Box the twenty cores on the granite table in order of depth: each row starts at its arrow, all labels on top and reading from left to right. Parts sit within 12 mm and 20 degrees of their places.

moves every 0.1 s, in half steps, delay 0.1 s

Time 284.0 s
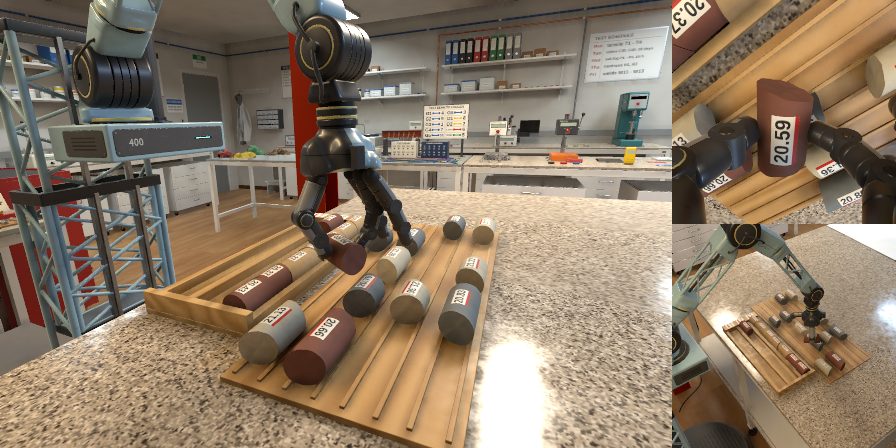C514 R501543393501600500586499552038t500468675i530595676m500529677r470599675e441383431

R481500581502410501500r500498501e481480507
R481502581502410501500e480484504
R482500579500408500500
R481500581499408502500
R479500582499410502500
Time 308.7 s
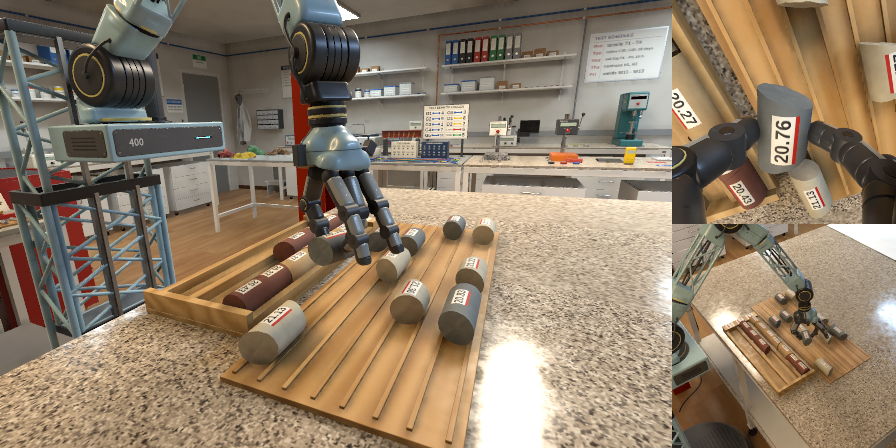C514 R498543398503600497556496417038t500468675i530605672m500530677r470597675e454382456

R464500533502594501500
R467502530500594500500i500497501r500499500
R468502528501594498500
R468500528503594500500i500495502
R467500527503594500500i500495502
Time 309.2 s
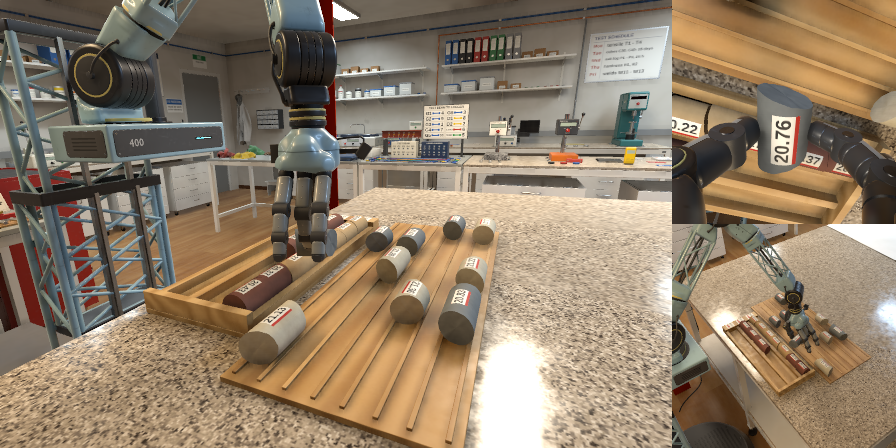C514 R489543406501600498475498403038t500468675i530600674m500530677r470594676e458382469

R468502528500596500500e520512554
R468502528500596500500e518512552
R467502530501594498500e515512550
R464502530501594498500
R461502530501594498500
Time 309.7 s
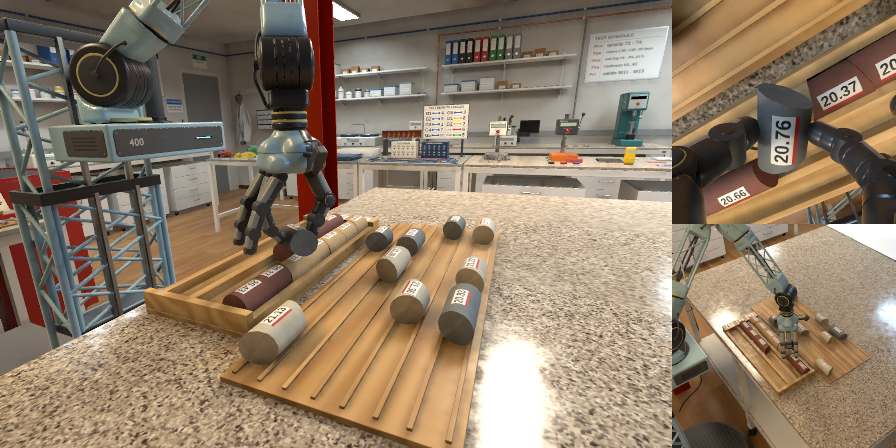C514 R481544414500600500410500456038t500468675i530596676m500530677r470595676e462384482

R460502534498594499500
R456502539498590499500
R449502544498582499500
R451502542501562498500
R457502535500536500500e490494523
